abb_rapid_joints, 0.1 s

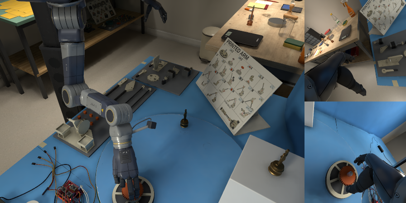R joints 80 23 -41 85 -7 -69 32, 367 -604 94, -2 -6 -100, 36 -93 5, 80, tips 15 -1 124, 24 94 125, 6 95 125, -10 41 64, -22 40 58. L joints -4 91 100 127 -53 -102 -122, 317 392 252, 0 0 -100, -100 0 0, 96, tips 15 12 123, 21 -106 124, 4 -106 125, -13 -107 122, -28 -104 102. Torso joints 624. Base. Camera 500 -1022 816, -11 75 -65, 99 14 -1
T_ROB_R: MoveAbsJ [80.1,23.1,-40.7,84.9,-7.1,-68.8,31.8], vmax, fine, tool0;
T_ROB_R: g_MoveTo 80.2;
T_ROB_R: Set_thumb [14.7,-0.6,124.4];
T_ROB_R: Set_index [24.2,94.3,125.5];
T_ROB_R: Set_middle [6.2,94.9,125.4];
T_ROB_R: Set_ring [-9.8,41.1,64.3];
T_ROB_R: Set_little [-21.7,39.6,57.6];
T_ROB_L: MoveAbsJ [-4.3,90.7,100.2,126.6,-53.1,-101.7,-121.9], vmax, fine, tool0;
T_ROB_L: g_MoveTo 96.0;
T_ROB_L: Set_thumb [15.0,12.0,123.1];
T_ROB_L: Set_index [21.1,-105.7,124.2];
T_ROB_L: Set_middle [4.0,-106.2,125.3];
T_ROB_L: Set_ring [-12.6,-106.9,121.5];
T_ROB_L: Set_little [-28.2,-104.4,102.2];
Set_torso [624.2];
Set_base [0.0,0.0,0.0];

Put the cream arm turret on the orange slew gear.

T_ROB_R: MoveAbsJ [79.9,23.5,-40.5,85.7,-6.8,-69.9,31.5], vmax, fine, tool0;
T_ROB_R: g_MoveTo 80.1;
T_ROB_R: Set_thumb [14.8,-0.5,124.5];
T_ROB_R: Set_middle [6.2,94.2,125.4];
T_ROB_R: Set_ring [-9.8,40.2,65.6];
T_ROB_R: Set_little [-21.6,39.6,58.6];
Set_base [0.0,0.1,0.0];
